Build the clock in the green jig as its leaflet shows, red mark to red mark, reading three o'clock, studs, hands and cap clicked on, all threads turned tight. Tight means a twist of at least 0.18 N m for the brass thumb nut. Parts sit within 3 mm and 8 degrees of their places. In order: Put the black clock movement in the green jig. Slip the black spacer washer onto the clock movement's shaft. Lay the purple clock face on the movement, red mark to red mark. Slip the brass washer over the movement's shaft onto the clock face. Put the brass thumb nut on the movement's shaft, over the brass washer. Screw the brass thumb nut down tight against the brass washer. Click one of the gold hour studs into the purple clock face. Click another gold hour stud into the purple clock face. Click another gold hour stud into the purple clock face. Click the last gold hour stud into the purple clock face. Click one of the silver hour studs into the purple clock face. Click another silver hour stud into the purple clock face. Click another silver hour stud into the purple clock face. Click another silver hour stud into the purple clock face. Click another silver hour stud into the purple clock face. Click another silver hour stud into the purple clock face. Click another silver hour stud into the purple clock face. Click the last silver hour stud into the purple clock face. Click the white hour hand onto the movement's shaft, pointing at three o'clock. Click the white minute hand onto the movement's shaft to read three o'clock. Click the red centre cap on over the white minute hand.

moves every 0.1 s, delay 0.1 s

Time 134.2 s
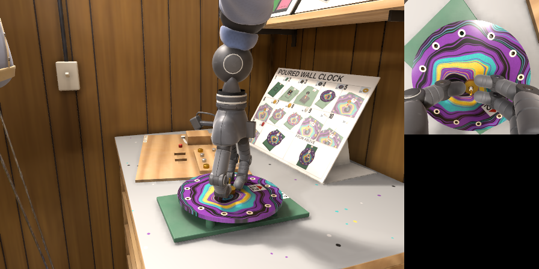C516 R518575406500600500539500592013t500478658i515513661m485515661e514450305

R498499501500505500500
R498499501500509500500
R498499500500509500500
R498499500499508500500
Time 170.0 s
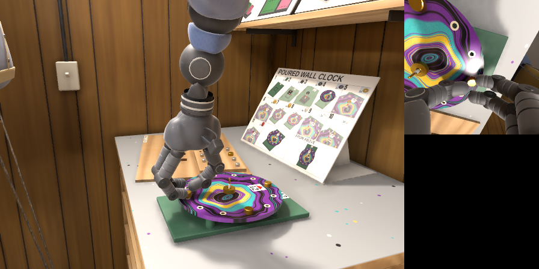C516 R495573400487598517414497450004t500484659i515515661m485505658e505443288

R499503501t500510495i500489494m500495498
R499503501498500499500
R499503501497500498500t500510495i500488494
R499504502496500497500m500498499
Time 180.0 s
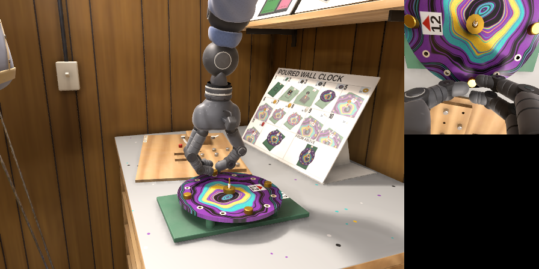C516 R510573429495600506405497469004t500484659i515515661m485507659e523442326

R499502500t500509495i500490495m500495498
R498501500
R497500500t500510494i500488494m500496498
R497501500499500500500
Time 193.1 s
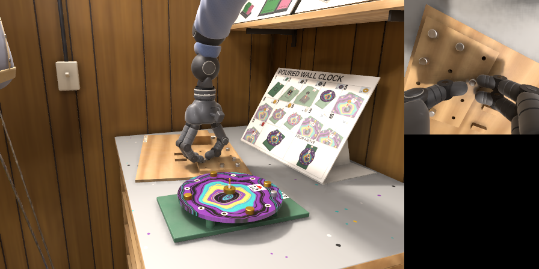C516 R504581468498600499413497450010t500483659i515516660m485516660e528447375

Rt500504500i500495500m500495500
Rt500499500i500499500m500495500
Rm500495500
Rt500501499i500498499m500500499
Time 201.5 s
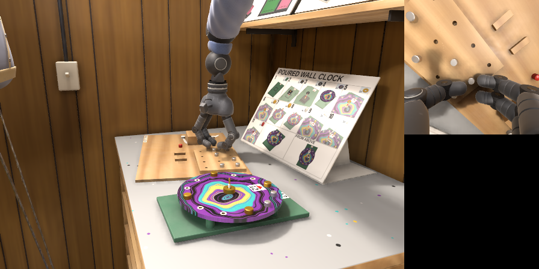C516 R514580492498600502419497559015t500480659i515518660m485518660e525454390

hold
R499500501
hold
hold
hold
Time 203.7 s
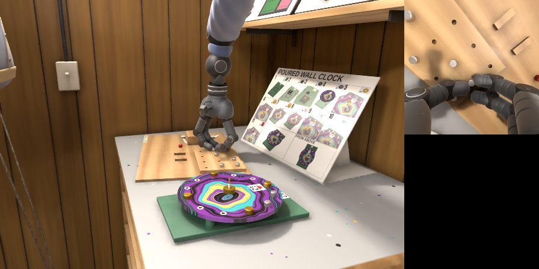C516 R514581492498600502419497559003t500485659i515513661m485509659e525455390

R498490500
R499484496
R499481488
R499480473
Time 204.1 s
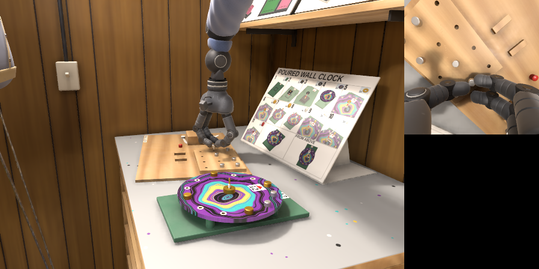C516 R514576490498600502419497559003t500486659i515513661m485509659e525453389

R499481458e506486459
R500483447e505486448
R500486441e503490443
R500489439e499491439
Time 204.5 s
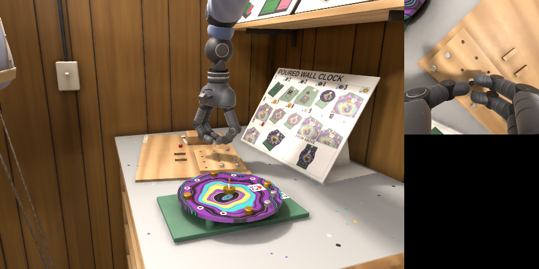C516 R514569470498600502419497559003t500486659i515513661m485509659e528447371

R500492438e497494439
R500493438e494494439
R499496437e491496438
R501493438e488494437
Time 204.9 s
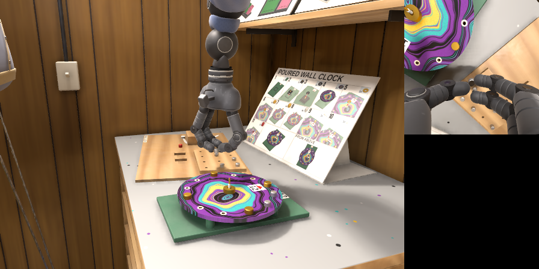C516 R514565443498600502419497559003t500486659i515513661m485509659e526444344

R499497437e484497436
R499498438e481497437
R499499438e477498439
R500500440e474501440
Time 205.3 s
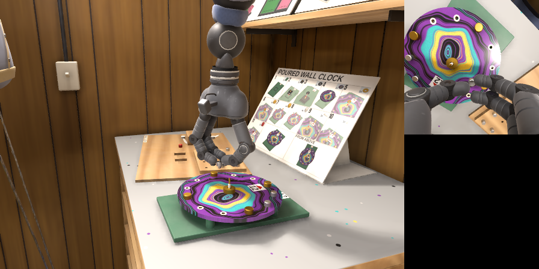C516 R514564415498600502419497559003t500486659i515513661m485509659e519441315

R500502443e473502443
R500502451e474502452
R500504461e479501466
R499507473
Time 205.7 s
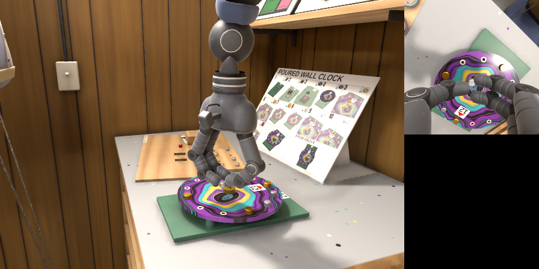C516 R515566391497600502419497559003t500486659i515513661m485509659e507441291

R500504484
R498506492
R499505498
R499503500
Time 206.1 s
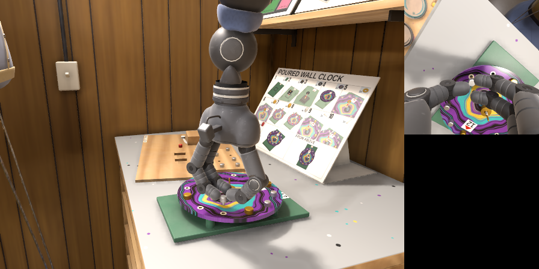C516 R515569384497600502419497559003t500486659i515513661m485509659e503442284

hold
hold
hold
R499504501
R499508502
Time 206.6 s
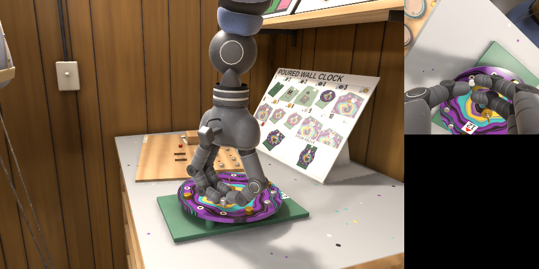C516 R515570384497600502419497559003t500486659i515513661m485509659e503443284

R499507501
R499504501
R499502501500500499500
R499501501
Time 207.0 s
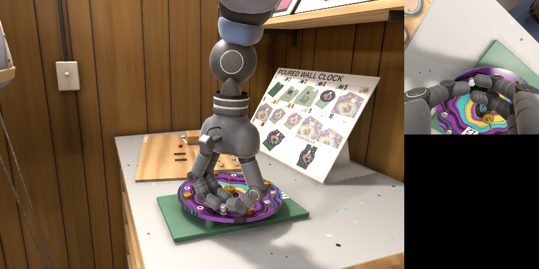C516 R515573384497600502419497559003t500486659i515513661m485509659e503445285

hold
hold
hold
hold
R499499500
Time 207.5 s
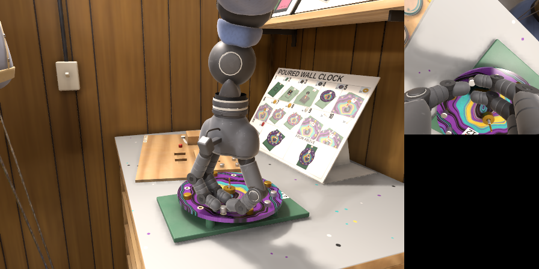C516 R515574385498600502419497559003t500486659i515513661m485509659e503445285

hold
R499499501
hold
hold
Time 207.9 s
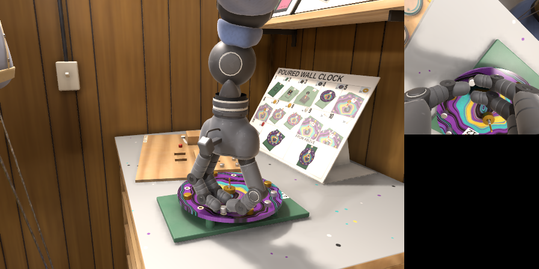C516 R515574384498600502419497559003t500486659i515513661m485509659e503445285

R499500501t500504497i500493496m500498499
R499502501t500507496i500491495m500496498
R499502500t500509495i500489494m500495497
R498502500
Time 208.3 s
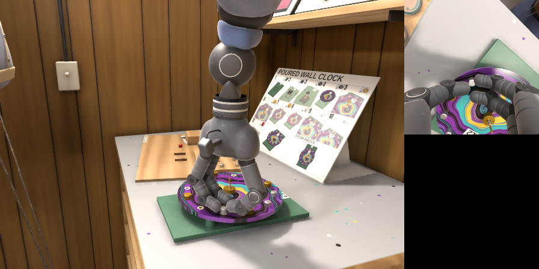C516 R515574385498600502419497559002t500486659i515513661m485507658e503446285

R498504501t500510495i500488494m500497499
R498505501
R498506501
R498507501
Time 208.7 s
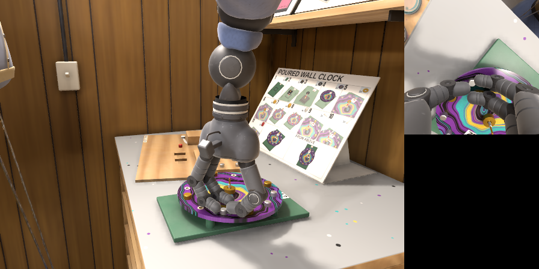C516 R515575385498600502419497559000t500486659i515514661m485503656e503446285

hold
R498506501
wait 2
R498503501t500505498i500494498
R498501501t500500501i500499500
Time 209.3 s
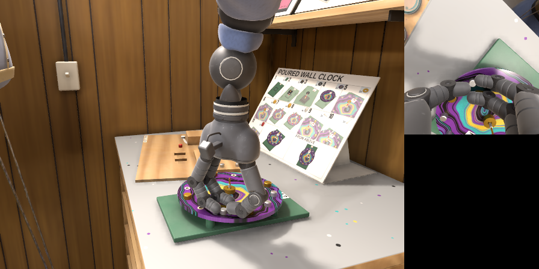C516 R515575384498600501419497559000t500487658i515514661m485503656e504446286

R498499501t500498500i500501500m500502500
R498497501t500497500i500503500m500503500e498498496
R498496501t500495500i500505500m500505500e499496498
R498496501t500495500i500505500m500510502
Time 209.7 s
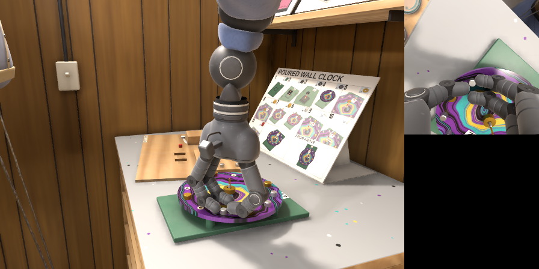C516 R515575385498600502419497559003t500484658i515516661m485505656e503446286

R498492501t500497500i500502499m500511502
R499486504m500509502
R498483515m500505502
R497482529m500503502
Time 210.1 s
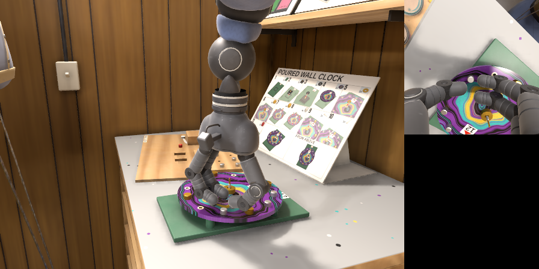C516 R515571386498600502419497559014t500481658i515519660m485516658e503444285

R497483544e523494536
R497485557
R497489563e528497556
R498494564e526499558
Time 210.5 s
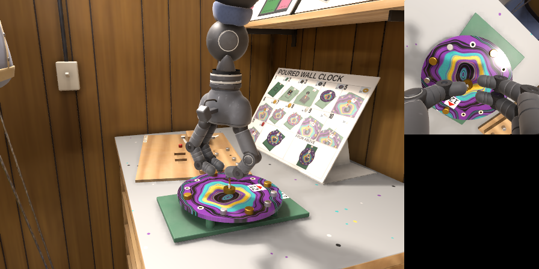C516 R514565407498600502419497559015t500481658i515519660m485518660e513441302

R499496564e522502560
R499499564e519504560
R499503564e515508561
R500505564501500500500e513508560
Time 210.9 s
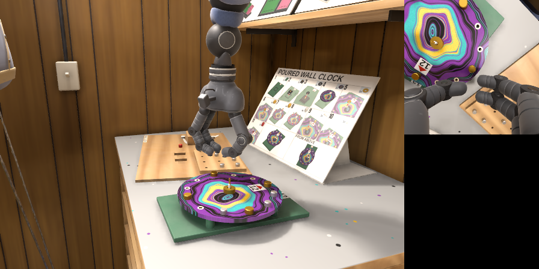C516 R514564435498600501419498559015t500481658i515519660m485518660e524441330

R501508564e509510560
R501509563
R501512560
R501515554
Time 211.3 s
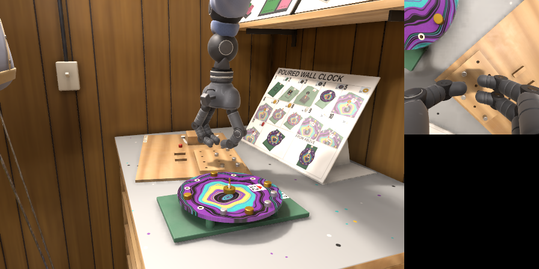C516 R515568463497600501419497559015t500481658i515519660m485518660e528445358

R500518542e498513542
R501518530e497514530
R500516516e498513513
R499514505
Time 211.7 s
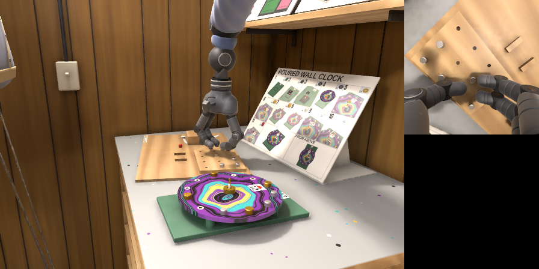C516 R515576480497600501419497559015t500481658i515519660m485518660e527451378

R500509500
R500504499
hold
R499500500
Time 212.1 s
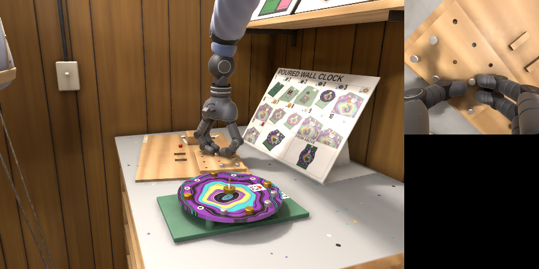C516 R516580480498600502419497559015t500481658i515519660m485518660e527454379

R499499501
hold
Rt500504500i500496500m500496500
Rt500505500i500495500m500495500
Rm500495500
Rt500504500i500495500m500495500
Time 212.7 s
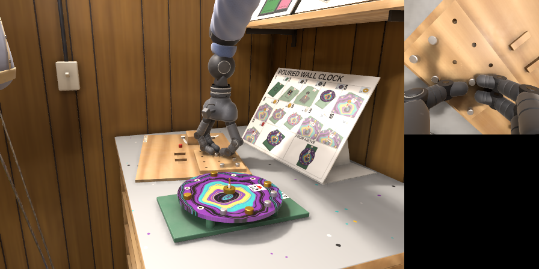C516 R516581481498600502419497559009t500484658i515516660m485515660e527454379

Ri500495500m500495500
Rt500498500i500499500m500495500
Rt500500499m500500499
Rt500502498i500498498m500500499
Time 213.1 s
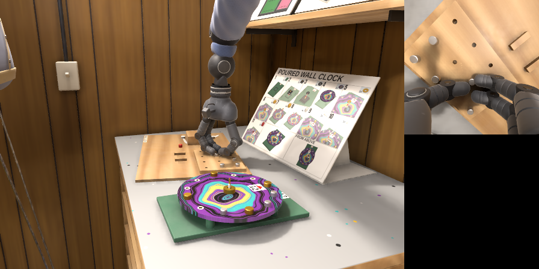C516 R516580481498600502419497559003t500485659i515513661m485509660e527454379

Rt500505498i500496498m500499498
R499493500m500498499
R498487499t500504499
R498482492500502500500
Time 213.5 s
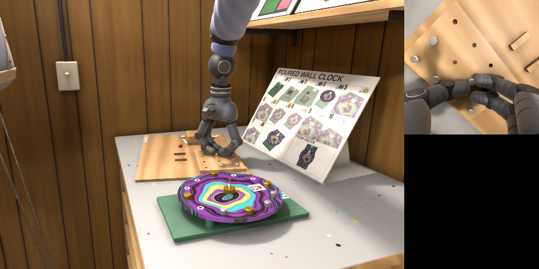C516 R516580480498600502419497559003t500486658i515514661m485508659e527453379

R497479482500506500500
R495479467500510500500
R493481453499514500500e501492452
R493484444499516501500e500485447
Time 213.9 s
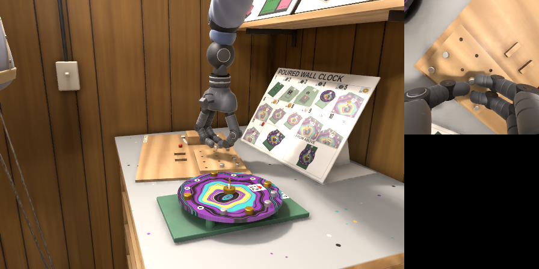C516 R515571472498600503425497566002t500486659i515514661m485508658e528449369

R492488441500517501500e498476445
R491491439500518501500e495483443
R492490440499518501500e491491439
R491495439499518501500e487499438
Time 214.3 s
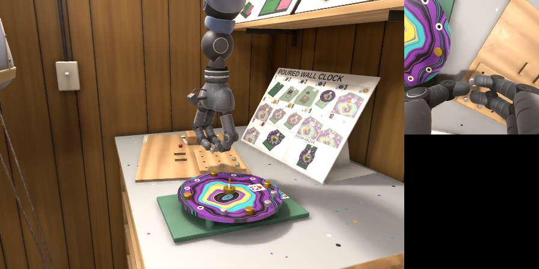C516 R512566446499600503444497583002t500486659i515514661m485508658e526441344

R493495439499518500500
R492497438499518501500
R492499439499518501500
R492500442499517500500
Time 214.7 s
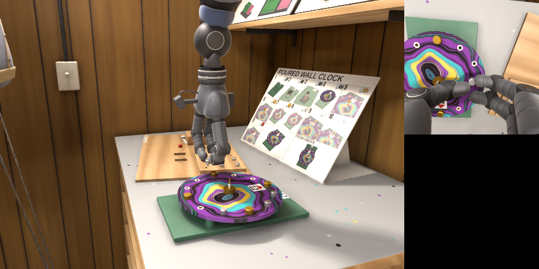C516 R508564418499600503469497595002t500486659i515514661m485508658e519441315

R492502447499516500500
R494503457499513500500
R495504467499510500500e481499468
R497506479499507500500e488499479
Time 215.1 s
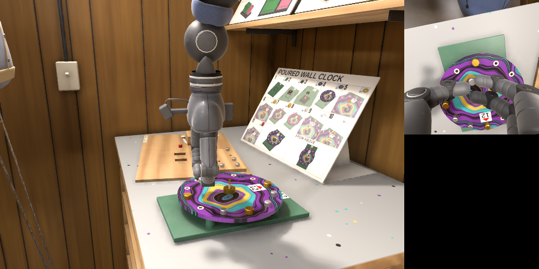C516 R506565395500600503493497600002t500486659i515514661m485508658e507443292

R498506488e492502488
R498506495500501501500
R499504499500501500500
hold
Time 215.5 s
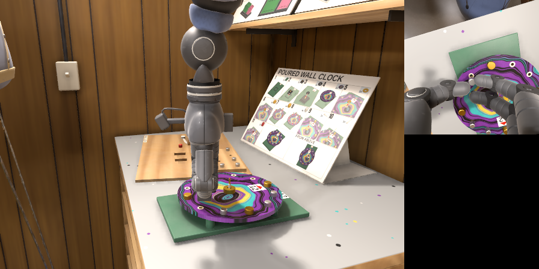C516 R505568388500600503500497600002t500486659i515514661m485508658e504443286

hold
hold
hold
R499504501
R499509500
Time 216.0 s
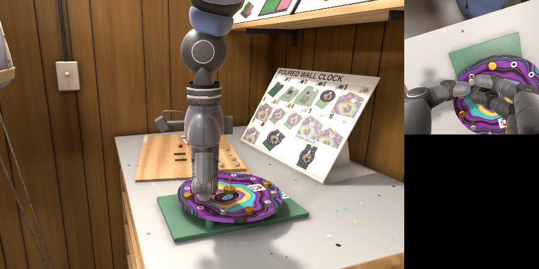C516 R505569388500600503500497600002t500486659i515514661m485508658e504444286

R499508500
R499504501
R499502501
R499501501
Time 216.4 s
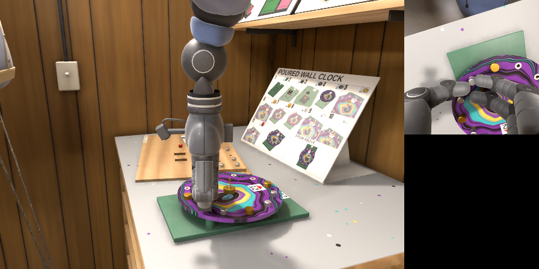C516 R505573388500600503500497600002t500486659i515514661m485508658e504446286

hold
hold
R498499500
hold
R499499501
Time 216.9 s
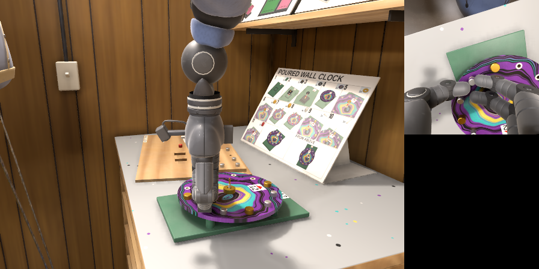C516 R505573388500600503500497600002t500486659i515514661m485508658e504446286

hold
hold
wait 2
R499500501t500505497i500493497m500498500
R499502501t500509494i500491495m500496498
